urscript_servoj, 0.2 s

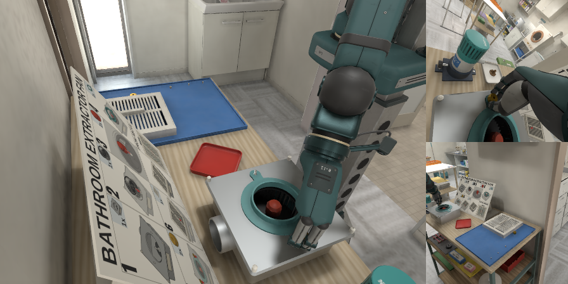R joints -37 46 93 3 -3, 574 400 100, 4 -1 -100, 78 63 2, 12, tips 12 31 124, 21 60 125, 4 56 125. Torso joints 713. Base. Camera 837 544 496, -38 -67 -64, -89 45 5
servoj([-0.6406, 0.7995, 1.6149, 0.0593, -0.0479])
rq_move(223)
set_thumb([0.012, 0.031, 0.124])
set_index([0.021, 0.060, 0.125])
set_middle([0.004, 0.056, 0.125])
set_torso([0.713])
set_base([0.000, 0.000, 0.0000])

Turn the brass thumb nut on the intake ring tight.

servoj([-0.6332, 0.7981, 1.6226, 0.0558, 0.0969])
rq_move(255)
set_thumb([0.018, 0.046, 0.119])
set_index([0.021, 0.049, 0.122])
set_middle([0.004, 0.050, 0.122])
